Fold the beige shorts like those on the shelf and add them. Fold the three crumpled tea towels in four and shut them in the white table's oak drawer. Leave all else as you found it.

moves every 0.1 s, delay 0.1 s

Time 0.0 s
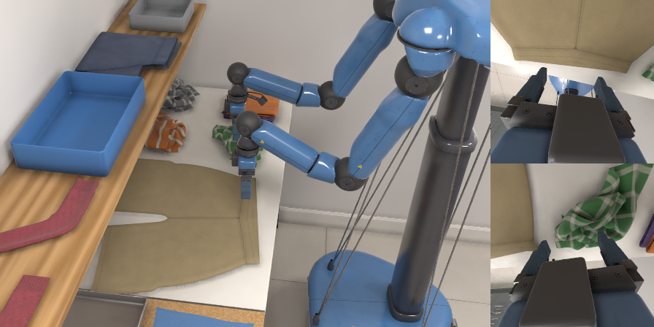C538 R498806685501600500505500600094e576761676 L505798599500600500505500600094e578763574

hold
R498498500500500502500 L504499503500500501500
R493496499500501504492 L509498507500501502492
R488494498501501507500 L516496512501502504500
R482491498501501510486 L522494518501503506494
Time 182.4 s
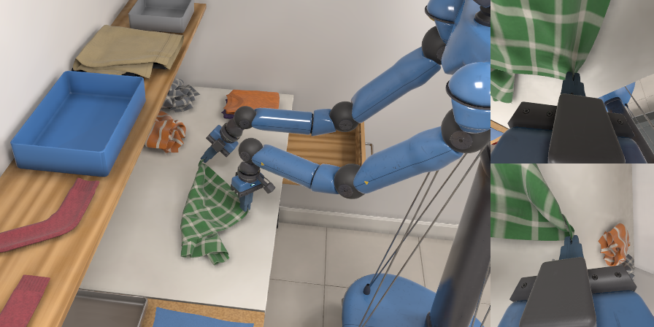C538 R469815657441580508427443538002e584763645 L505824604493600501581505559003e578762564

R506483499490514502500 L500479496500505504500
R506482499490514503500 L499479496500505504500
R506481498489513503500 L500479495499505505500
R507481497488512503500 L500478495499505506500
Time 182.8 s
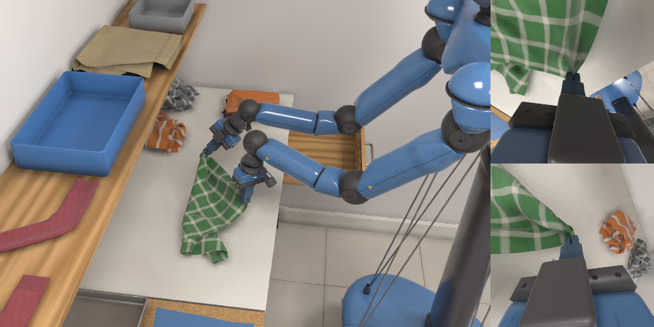C538 R472806656439579508442449564002e588766645 L504813602486599502585511552003e582766562

R507480498487512503500 L500478495499506506500
R507480498487512503500 L500478494499506507500
R507479497487511503500 L499477493499505508500
R508479496487511503500 L500477492498505507500
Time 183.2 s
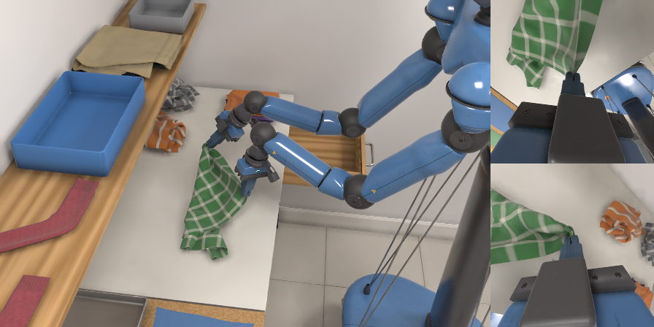C538 R475798655436577504458460582002e591769645 L504803600476597503587520544003e585769560

R509479496487512503500 L500477492498505507500
R509479497487512503500 L500477492499505507500
R509479497487511503500 L500477492499505507500
R510479496487511503500 L500476491498505508500
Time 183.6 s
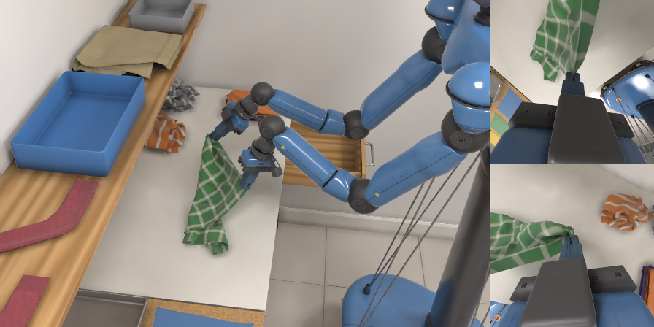C538 R478789654433574501473474593002e593770645 L504795597467594503588529538003e587771559

R510479496487512503500 L500476491498505508500
R510478496487512503500 L501476491499505507500
R511478496487511503500 L501476491499505507500
R511478496487511503500 L500476491498505508500
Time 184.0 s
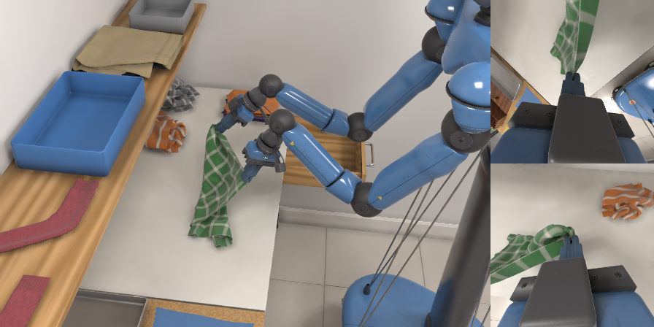C538 R483779652429571499493495600002e597773645 L504783592456590504586541529003e589773556

R510478496487512504500 L500476492498504508500
R511478496487512503500 L501476492499504507500
R511479496487511503500 L501477492499505507500
R511479496487511503500 L501477492498505507500
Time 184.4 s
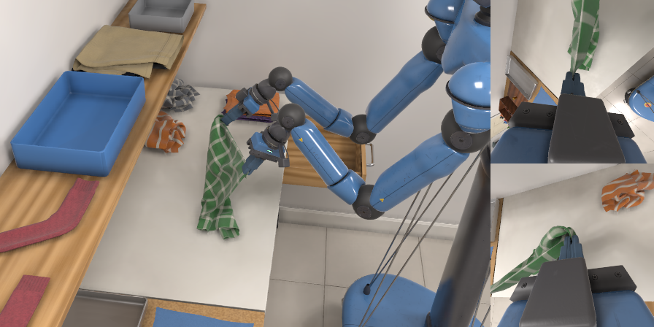C538 R488769650426567498511515598002e599774644 L504772589446584506583551523003e590774555

R511479496487512503500 L501477493498505508500
R511478497487512503500 L501477494499505508500
R511479497486510502500 L502477494499504507500
R511480496485509501500 L502477494498503506500
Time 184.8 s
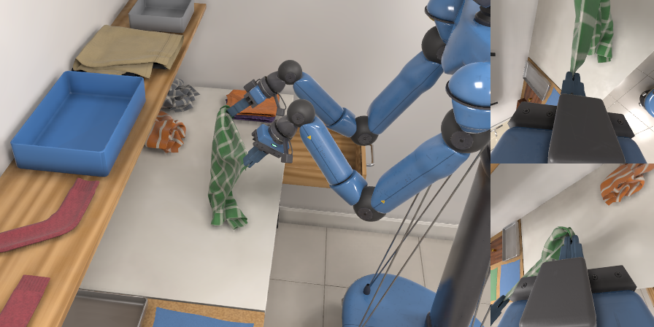C538 R492761649422563499525532591002e600774644 L505763586438578509578560516003e591774555

R511480496485509501500 L502478494497502506500
R512479496485509501500 L502478494497502506500
R512479495485508501500 L502478494498502506500
R512479495485508501500 L502478494498502506500
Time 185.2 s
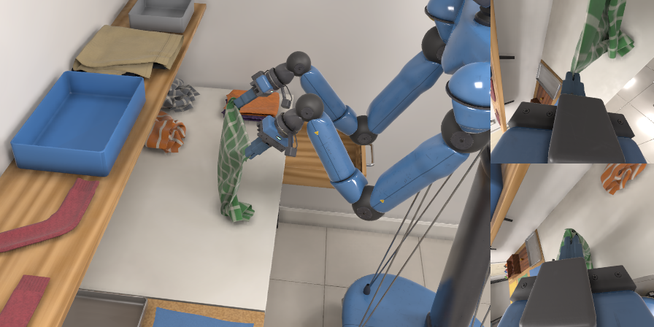C538 R498751647421561495537554575002e599774644 L506752583431572509572568510003e589773555

R512480495484509501500 L503478494498502506500
R513480495484509501500 L503478494498503506500
R513480495485508501500 L503478494498503506500
R513480495485508501500 L503479494498502506500
